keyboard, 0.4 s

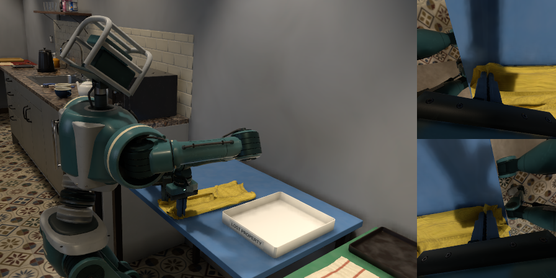R -68 691 1221, -1 100 1, -83 0 -56, 3. L -140 691 1323, -1 100 1, 96 1 28, 2. Base. Camera 1507, 2 31 95, 100 -5 0

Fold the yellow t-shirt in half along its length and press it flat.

R> d1 r8 x2 L> d1 r8 w1 x1
